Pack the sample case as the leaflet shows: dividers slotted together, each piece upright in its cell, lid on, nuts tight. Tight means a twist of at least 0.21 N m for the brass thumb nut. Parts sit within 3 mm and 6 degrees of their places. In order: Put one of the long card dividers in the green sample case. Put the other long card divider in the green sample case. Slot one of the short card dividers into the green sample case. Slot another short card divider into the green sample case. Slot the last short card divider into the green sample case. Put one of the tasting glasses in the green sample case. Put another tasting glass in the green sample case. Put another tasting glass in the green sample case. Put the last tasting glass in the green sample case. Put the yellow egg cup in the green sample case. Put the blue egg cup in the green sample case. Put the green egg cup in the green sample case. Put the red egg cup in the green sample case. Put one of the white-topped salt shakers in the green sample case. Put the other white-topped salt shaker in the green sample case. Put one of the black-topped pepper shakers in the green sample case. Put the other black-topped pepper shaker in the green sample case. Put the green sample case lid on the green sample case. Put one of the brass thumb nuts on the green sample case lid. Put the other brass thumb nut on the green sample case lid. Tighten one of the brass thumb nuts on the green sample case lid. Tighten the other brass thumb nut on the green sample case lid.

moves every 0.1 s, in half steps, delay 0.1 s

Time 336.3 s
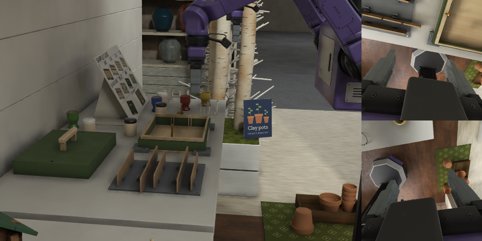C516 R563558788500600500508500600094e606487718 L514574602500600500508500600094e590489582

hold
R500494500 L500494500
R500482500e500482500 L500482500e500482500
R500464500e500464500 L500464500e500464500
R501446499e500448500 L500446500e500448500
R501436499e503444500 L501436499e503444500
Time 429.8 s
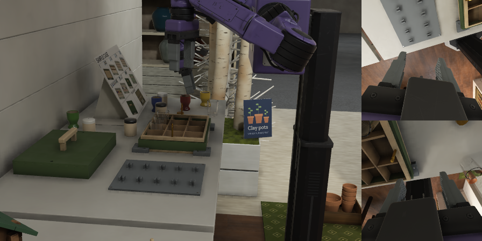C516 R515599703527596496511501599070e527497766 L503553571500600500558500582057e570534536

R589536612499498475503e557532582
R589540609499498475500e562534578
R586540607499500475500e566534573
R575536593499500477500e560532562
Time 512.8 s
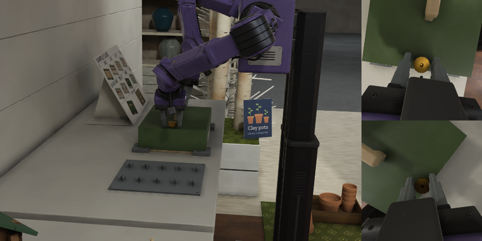C516 R503608688480597484438500578029e510504763 L496608621506587549599500489039e546526538

hold
hold
hold
hold
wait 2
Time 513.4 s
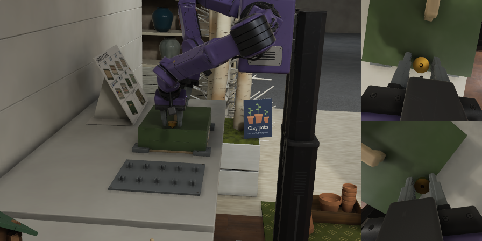C516 R503608688480597484438500578029e510504763 L496608621506587549599500489039e546526538

R496504499
hold
R497504500
R499504499
R500504497
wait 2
R498504496
hold
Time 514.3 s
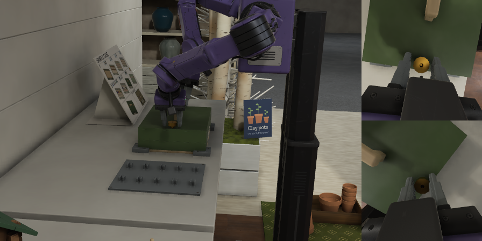C516 R503608688480597484438500578029e510504763 L496608621506587549599500489039e546526538

R498504493
R497504494
R494502495
hold
hold
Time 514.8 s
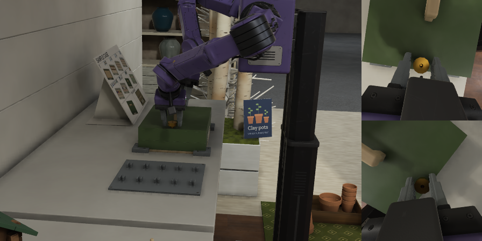C516 R503608688480597484438500578029e510504763 L496607621506587549599500489039e546526538

R494504497
R491504497
hold
R493504499
R493504502
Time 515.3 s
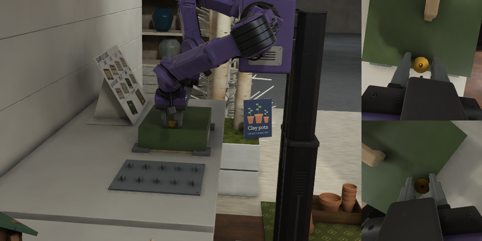C516 R503608688480597484438500578029e510504763 L496607621506587549599500489039e546526538

R494504503
hold
R496506502
R497506503
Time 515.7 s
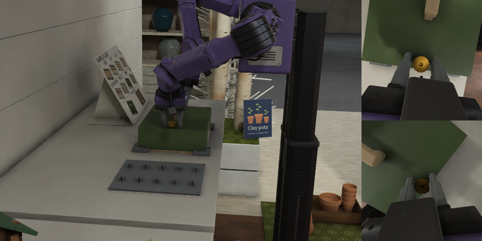C516 R503608688480597484437500578029e511504763 L496608621506587549599500489039e546526538

R499506504
R500506503
R501506501
hold
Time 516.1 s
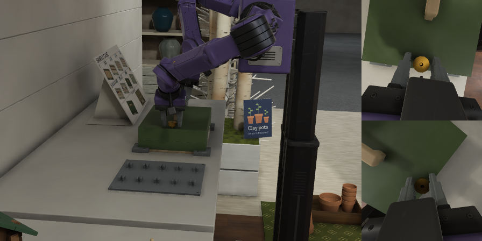C516 R503608688480597484437500578029e511504764 L496608621506587549599500489039e546526538

R503506500
R504506498
hold
R504506496
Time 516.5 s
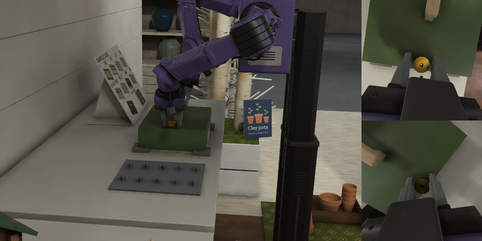C516 R503608688479597484438500578029e510504763 L496608621506587549599499489039e546526538

hold
R504504493
hold
R503504491
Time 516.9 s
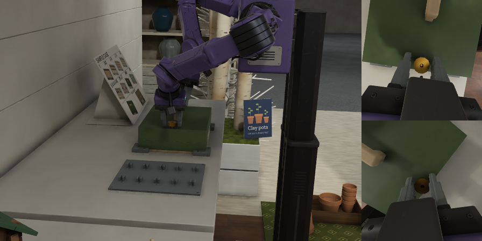C516 R503608688479597484438500578029e510504763 L496608621506587549599499489039e546526538

R500502492
R498502490
hold
hold
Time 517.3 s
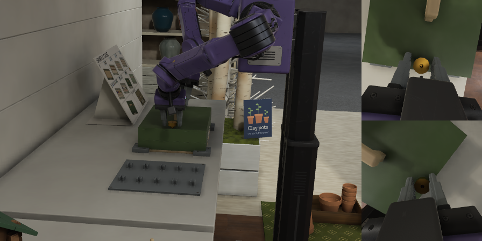C516 R503608688480597484438500578029e510504762 L496607621506587549599499489039e546526538

R497502492
R497504494
R497504497
R497504500
R497504503499498501500
R499506504
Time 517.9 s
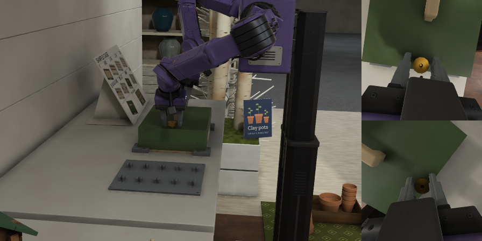C516 R503608688480597484438500578029e510504763 L496607621506587549599500489039e546526538

R499506507
hold
R500506506
R497506506501502499500
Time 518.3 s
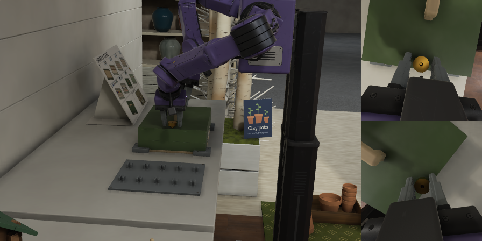C516 R503608688479596483437500578029e511504764 L496608621506587549599500489039e546526538

R497508509
hold
R497508511
R499508513
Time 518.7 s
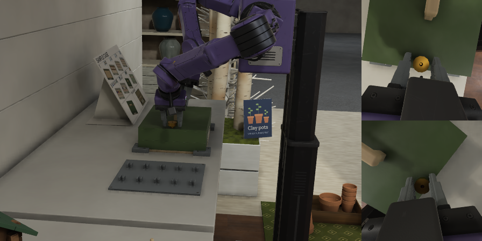C516 R503608688479596483437500578029e511504764 L496608621506587549599500489039e546526538

R498508514
R499500504500500500500
hold
hold
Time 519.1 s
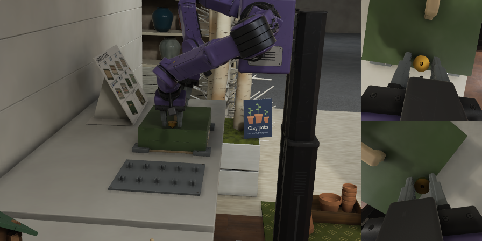C516 R503608688480596483437500578029e511504764 L496608620506587550599500489039e546526538

hold
hold
R500500500
hold
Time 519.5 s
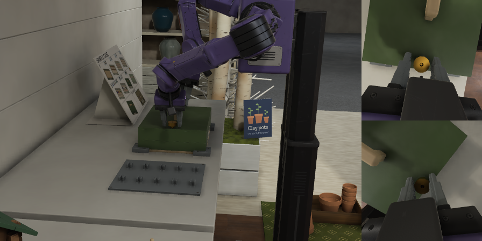C516 R503608688480596483437500578029e511504764 L496608621506587549599500489039e546526538

hold
hold
R500500500500500500510 L501504499486500500500
R501500501501500499500 L501506496472500504500
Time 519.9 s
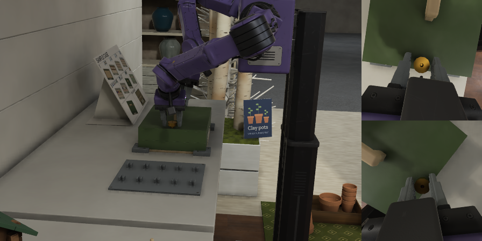C516 R503608688480596483437500578029e511504763 L496608621506587549599499489039e546526538

R502504504510500487500 L500508497459500505500
R502508507519500477500 L498506496455500507500
R502508507526500470500 L497506494453500506500
R504506504527492468500 L498506493453500506500
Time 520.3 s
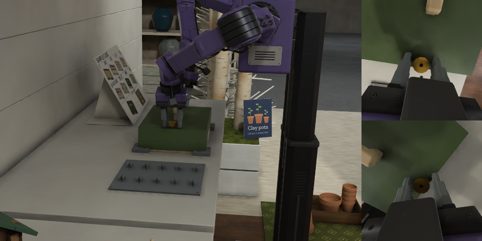C516 R503609688485598488437500578039e510502761 L496609621504595531599500489039e538522540

R506504503521456478500e487512473 L498506493456500505500
R504502501512414490500 L500504494460494504500
R503502503504384496500e496530516 L501500499473462502500e447472538
R501500501500372500500 L501500501486424500500
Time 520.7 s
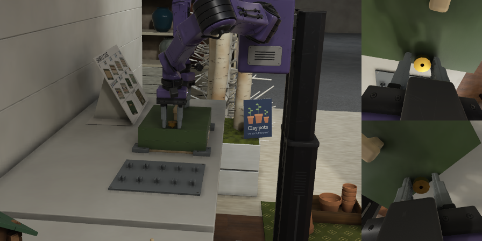C516 R503610689500600500417500556039e507503755 L496610619500600503600500491039e523514548

R500500500500368500500e501532525 L501500501497396500500
R500498497500374500500 L500500497500386500500
R501500499500410500500 L500500497500382500500e499496501
R500500500500452500500 L500500500500382500500
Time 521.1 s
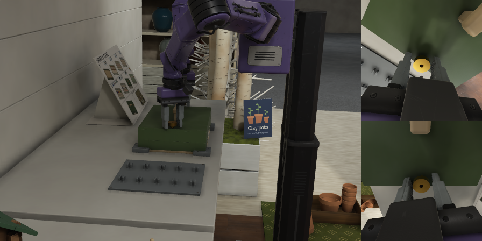C516 R503610689500600500400500492039e507508758 L496610619500600500592500540039e519511551

L501500501500382500500
L500500503500382500500e499494499
L500500500500382500500
L500500500500382500500
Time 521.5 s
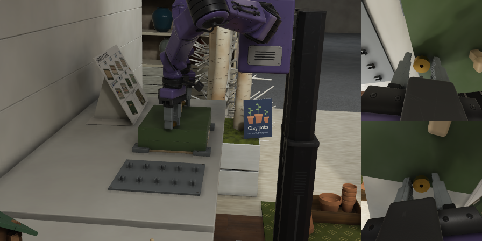C516 R503610689500600500404500471039e507508759 L496610619500600500536501593039e519510552

L501500499500382500500e500492500
L500498500501388501500
L500498500501422501500
L500500500500458500500
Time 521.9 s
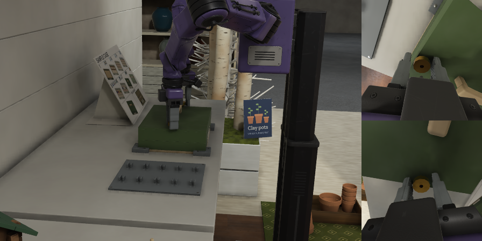C516 R503610689500600500404500471039e507508759 L496610619500600500470500595039e518509552

hold
L500500500500498500500
hold
hold
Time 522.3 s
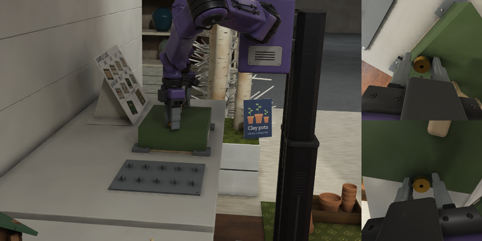C516 R503610689500600500404500471039e507508759 L496610619500600500460500591039e518509553

R500500500500546500483e500494497 L500500500500546500483
R500500500500592500500 L500500500500592500500
R500500500500628500500e500476483 L500500500500628500500e504512496
R501500499500638500500 L501500499500640500500
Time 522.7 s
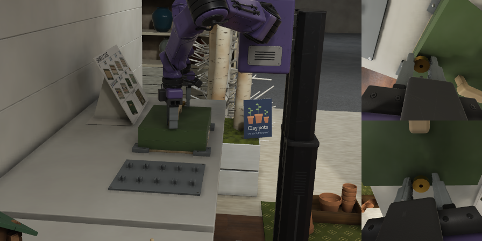C516 R503610689500600500400500502039e507507758 L496610619500600500490500599029e519509553

R501500499500640500500e501474479 L501500499499642499500e503512494
R501500499500640500500 L501500499499642499500
R497498500500640500500e502472477 L500500497499640499490
R497498500500640500500 L500500497500640500500e504508496
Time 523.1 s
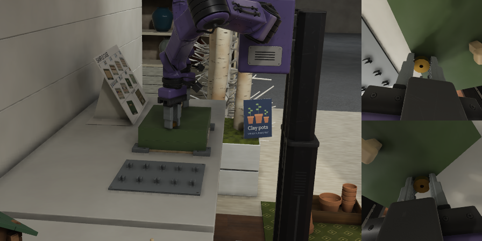C516 R504610689500600500434500575029e507502754 L496610620500600500567500574029e519511552

R497498500500642500500 L500500497500640500500
R497498500500642500490e505466469 L500500497499642501500e504510496
R497498500500642500500 L500500497499642501500
R496498502500626500510e508470469 L500500497499626501510
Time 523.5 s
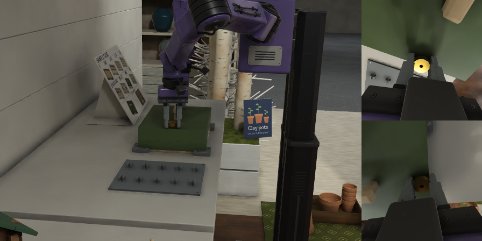C516 R504610689500600500501500600029e508497749 L496610620500600501599500511029e520512551

R497498503501548501508 L498500496499548501508
R499500501500458500500e499514516 L499500499500460500500e500500500
R501500501500390500500e494532533 L500500500500392500500
R501500501500366500500 L500500503500366500500
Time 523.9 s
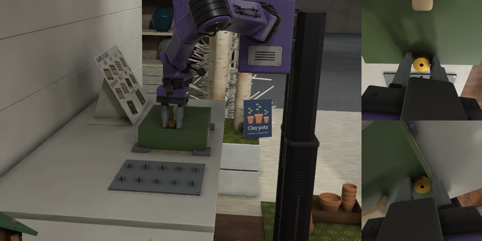C516 R503610689500600500531500595037e508493746 L496610619500600500598500480037e520512551

R500500500500360500500e495536534 L501500501500360500500e496494504
R500500500500360500500 L500500500500360500500
R500500500500360500500e497538530 L500500500500360500500e497496503
R500500500500360500500 L499500499500358500500
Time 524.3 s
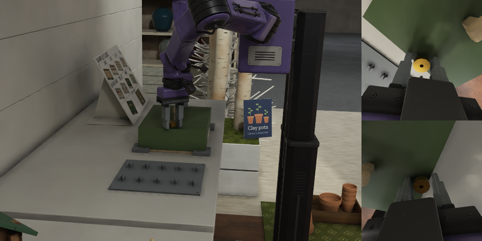C516 R503610689500600500451500587037e508500752 L496610619500600500581500558037e519511551

R500502500500360500500e498532526 L500500500500358500500
R500500500500360500500e498532523 L500500500500358500500
R500500500501360501500 L501500501500360500500e497494503
R500500500501374501485 L500498500500376500485
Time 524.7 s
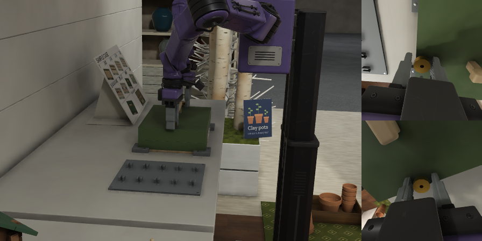C516 R503610689500600500403500523037e507505757 L496610619500600500511500599037e519510552

R500500500500452500500 L500500500500452500500
R500500500500540500500e500492494 L500498500500540500500e503504497
R500500500500608500500 L500500500500608500500
R500500500500634500493e500476483 L500500500500634500500
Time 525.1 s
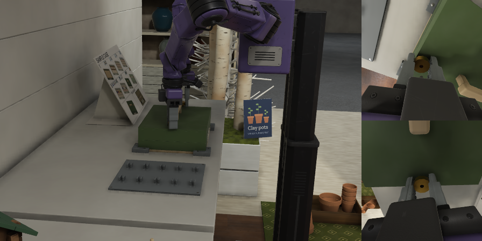C516 R504610689500600500400500494027e507507758 L496610619500600500482500598028e518509553

R500500500500640500504 L500500497500642500492e505508494
R499500499500642500500 L500500497500642500500
R497500500500642500500e502468474 L500500497500642500500e507512493
R497500500500642500500e503468473 L500500497499640499500
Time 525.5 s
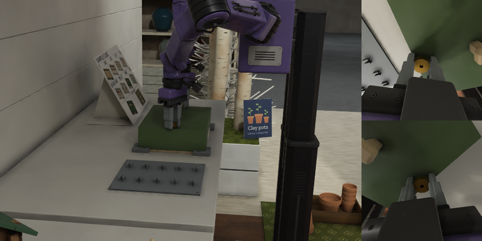C516 R504610689500600500434500575027e507503755 L496610619499600500567500574028e519511552

R497500500500640500500e503468473 L500500497499640499500
R497500500500640500500e505466469 L499498499499640499500
R497500500500640500500e506464467 L499498499500642500504
R497500503500626500510 L499498499500626500510
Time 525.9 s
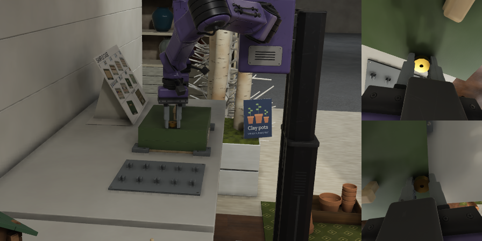C516 R504610689500600500511500599027e508497750 L496610619500600500600500501027e519512551

R497500503501548501500e503488489 L500498500500548500500
R499500501500460500500 L500500500500460500500
R500500500500392500500e494530530 L500500503500392500500e497496503
R500500500500366500500 L500500503500366500500
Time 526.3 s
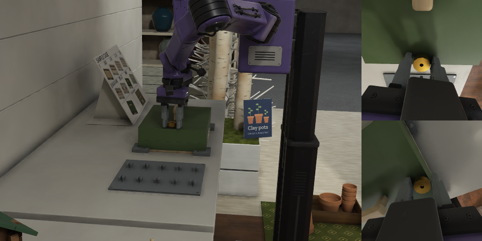C516 R503610689500600500531500595037e508494747 L496610619500600500598500480037e520512551

R500500500500360500500e495536534 L501500501500360500500e497496503
R500500500500360500500 L501500499500360500500
R500500500500360500500e497536533 L499500499500360500500e497494503
R500500500500360500500 L500500500500358500500
